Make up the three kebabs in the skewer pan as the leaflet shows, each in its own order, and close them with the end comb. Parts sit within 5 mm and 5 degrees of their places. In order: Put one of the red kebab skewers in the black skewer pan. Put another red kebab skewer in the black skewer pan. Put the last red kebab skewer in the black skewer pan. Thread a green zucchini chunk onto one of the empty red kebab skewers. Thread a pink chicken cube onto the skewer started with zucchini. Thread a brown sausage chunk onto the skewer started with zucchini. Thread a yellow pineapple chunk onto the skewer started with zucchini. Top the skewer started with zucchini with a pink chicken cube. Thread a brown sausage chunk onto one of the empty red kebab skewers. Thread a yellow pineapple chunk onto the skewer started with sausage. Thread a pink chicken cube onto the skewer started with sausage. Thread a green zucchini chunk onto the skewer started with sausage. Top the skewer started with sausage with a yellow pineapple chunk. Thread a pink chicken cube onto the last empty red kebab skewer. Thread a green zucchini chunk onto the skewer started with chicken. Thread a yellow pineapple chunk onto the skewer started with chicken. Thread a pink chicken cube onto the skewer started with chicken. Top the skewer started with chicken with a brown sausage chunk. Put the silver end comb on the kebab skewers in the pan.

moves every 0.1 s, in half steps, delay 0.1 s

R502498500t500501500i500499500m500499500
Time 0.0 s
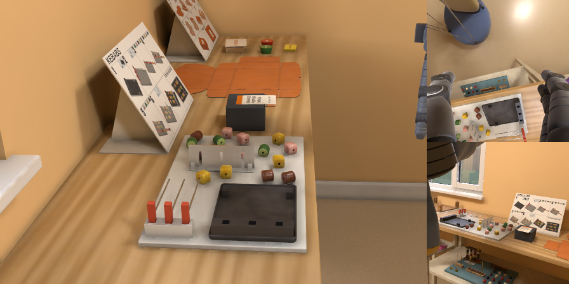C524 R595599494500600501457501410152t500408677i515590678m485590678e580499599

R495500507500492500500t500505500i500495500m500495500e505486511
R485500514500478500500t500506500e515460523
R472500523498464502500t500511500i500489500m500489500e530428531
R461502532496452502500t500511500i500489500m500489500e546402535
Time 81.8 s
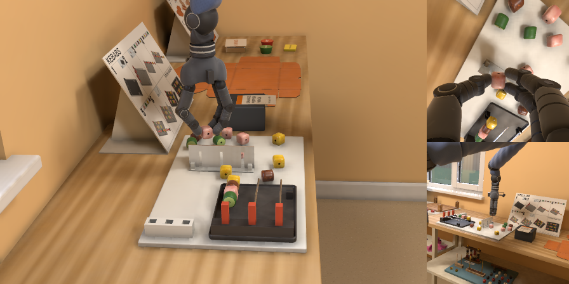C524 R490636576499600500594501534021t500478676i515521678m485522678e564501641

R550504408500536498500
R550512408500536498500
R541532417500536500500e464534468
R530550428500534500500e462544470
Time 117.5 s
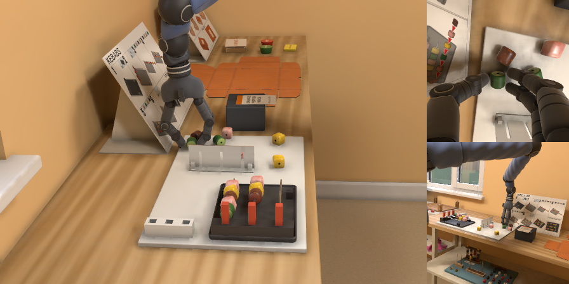C524 R478655604511599500599489498029t500473677i515525679m485525678e560520644

Rt500505500i500493500m500494500
Rt500502499i500497499m500498499
Rt500507497i500494497m500494497
Rt500513495i500490496m500491496
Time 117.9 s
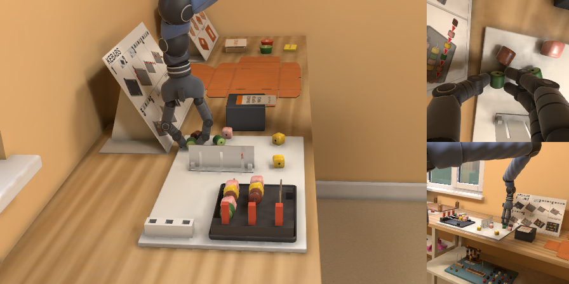C524 R478655604511599500599489498024t500475677i515521679m485522679e560520644

Rt500515495i500490496m500490497
hold
Ri500490496m500490497
hold
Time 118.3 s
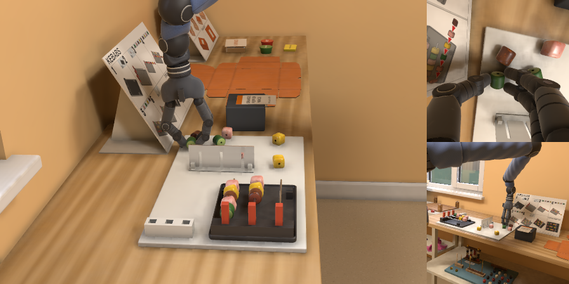C524 R478655604511599500599489498022t500477676i515520678m485521678e560520644

hold
R502474498
R504450496500502502500
R509428487
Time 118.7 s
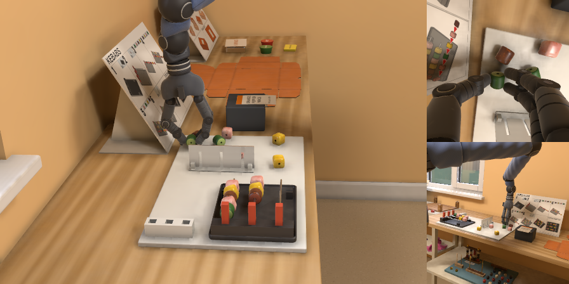C524 R478652604510599500599490498022t500477676i515520678m485521678e560519645

R517420474500502502500
R531432454500504502500e516460502
R543452437500504502500e514470502
R552474424500504502500e508486503
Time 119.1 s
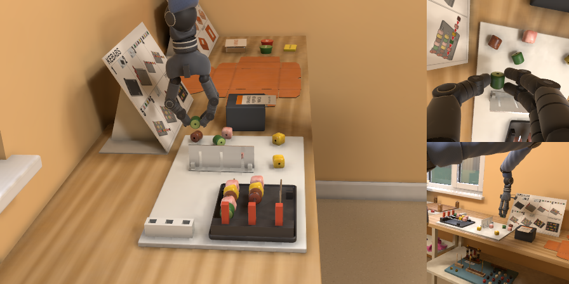C524 R483637597508600500600492495021t500477676i515520678m485521678e565509647

R555492419500504502500e502500502
R555498419500504502500e498504498
R555498419500504502500e496504496
R557496419500504502500e493504495
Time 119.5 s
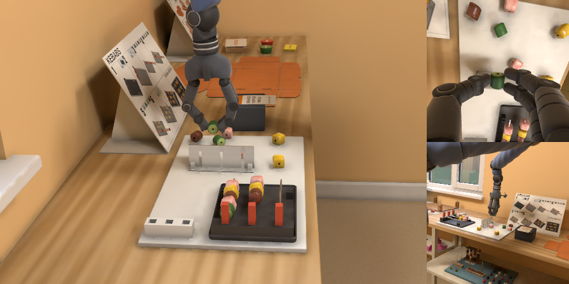C524 R495636580505600500600495492021t500477676i515520678m485521678e567507647

R557498417498504502500e489506491
R555498419498504502500e486506487
R555498419e484506484
R555506419500504502500e477512476
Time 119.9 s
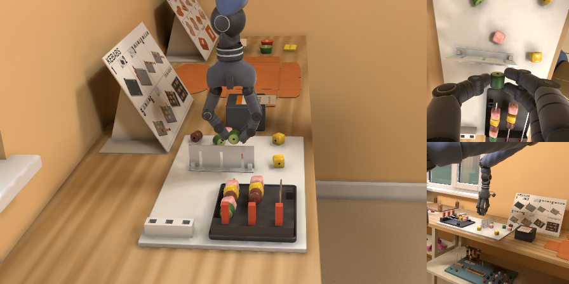C524 R508635563503600500599497489021t500477676i515520678m485521678e565506644

R551518420500504502500e473516475
R540538431498504502500
R528552444
R514550464500502500500
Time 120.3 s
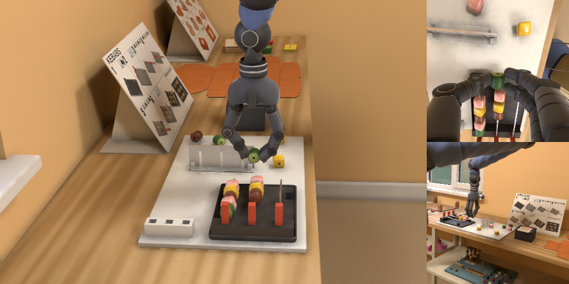C524 R517642548500600500599500486021t500477676i515520678m485521678e558510638

R508542479500502502500
R503522492
hold
hold
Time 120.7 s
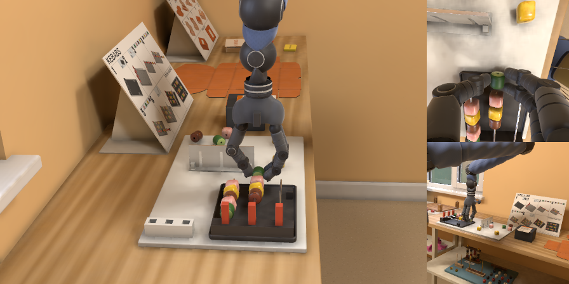C524 R519649544500600500599500485021t500477676i515520678m485521678e554517635

hold
R500498496
R499498492500498500500
R501498488500496500500
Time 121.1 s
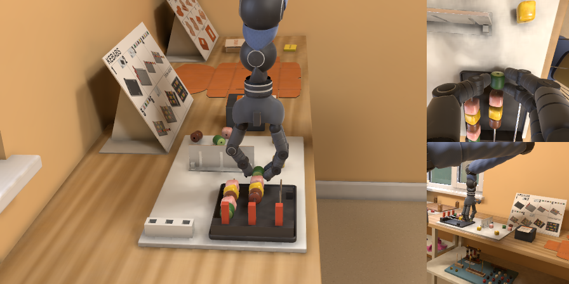C524 R518649544500600500599500486021t500477676i515520678m485521678e554517635

R500498486
R498498486
R498498486
R498498486
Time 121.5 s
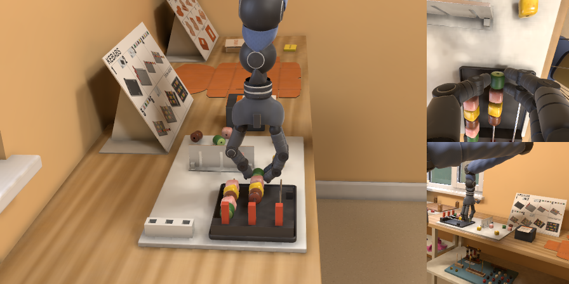C524 R518649541500600500599500487021t500477676i515520678m485521678e553517633

R500498486
R501496488
R499496488
R498498486
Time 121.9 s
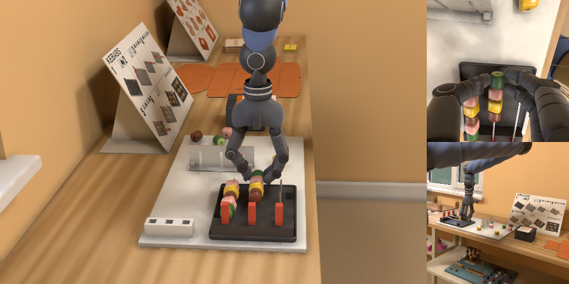C524 R518649539500600500599500487021t500477676i515520678m485521678e552517631

R500498484e492500487
R500498486e495496489
R498498486
R499498488
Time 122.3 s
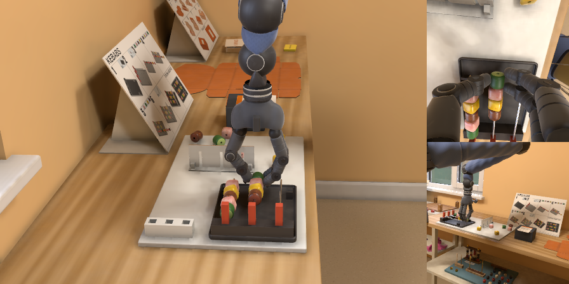C524 R518649536500600500599500487021t500477676i515520678m485521678e550516628

R499496488t500513495i500491498
R500498486
R500498484
R501498488
